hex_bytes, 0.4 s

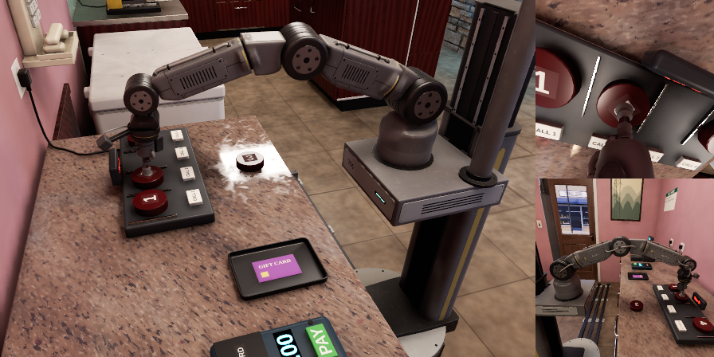R -280 567 852, -9 100 -2, -80 -6 60, 0. Base. Camera 618, 1 56 83, 100 -1 0

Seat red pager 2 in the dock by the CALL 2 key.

8008067A38037F7800000800800800
